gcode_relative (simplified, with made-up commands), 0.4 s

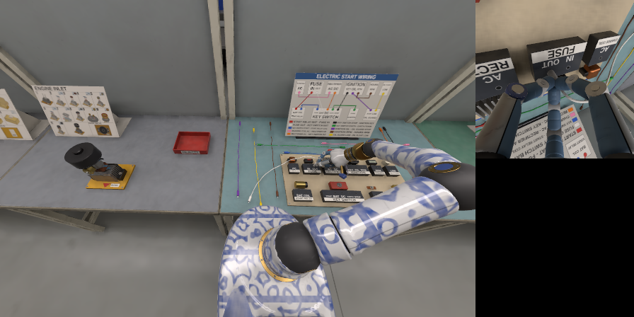R 470 -276 70, 28 43 -86, 46 73 51, 1, tips 0 -9 147, 8 4 143, -7 3 144. Base. Head 0 55. Camera 13 151 768, 57 0 -82, 0 -100 0

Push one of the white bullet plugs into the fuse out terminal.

G91 G1 X0.1 Y-0.4 Z1.6 A0.0 B0.0 C0.0 S0.0
